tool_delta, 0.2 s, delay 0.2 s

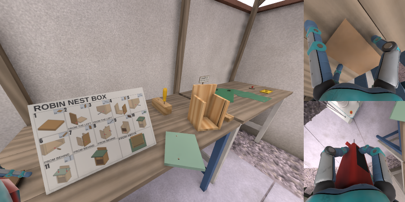R 300 99 5, -2 100 1, 70 1 71, 34, tips 0 -25 122, 22 0 122, 0 23 122, -25 0 122. L -524 401 174, 0 100 1, 48 1 -88, 99, tips 0 57 123, 93 0 111, 0 -56 123, -96 0 108. Base. Head 35 25. Camera 1270, 0 42 91, 100 0 0

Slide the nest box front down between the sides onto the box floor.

R500500499500500500485t500539470i453500450m502452450r550500450 L500500500500500500484t500495500i503500497m500507500r500500500 B500500500 E500501
